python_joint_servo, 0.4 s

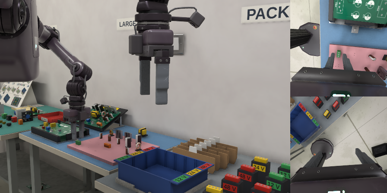R joints -4 126 0 114 -69 31 120, 390 -424 322, 0 0 -100, 0 -100 0, 110. L joints 64 80 -107 128 -57 -28 74, 259 291 38, 0 0 -100, 83 55 -1, 26. Torso joints 809. Base. Camera 230 -999 409, 24 96 -16, 97 -24 0
right.servo_j([-0.065, 2.202, -0.008, 1.984, -1.211, 0.535, 2.103])
right.gripper.move(0.110)
left.servo_j([1.121, 1.388, -1.864, 2.230, -0.992, -0.489, 1.292])
left.gripper.move(0.026)
torso.move(0.809)
base.move(0.000, 0.000, 0.000)

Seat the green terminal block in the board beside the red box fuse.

right.servo_j([-0.068, 2.202, -0.007, 1.983, -1.210, 0.535, 2.103])
left.servo_j([1.117, 1.374, -1.867, 2.221, -0.981, -0.493, 1.283])
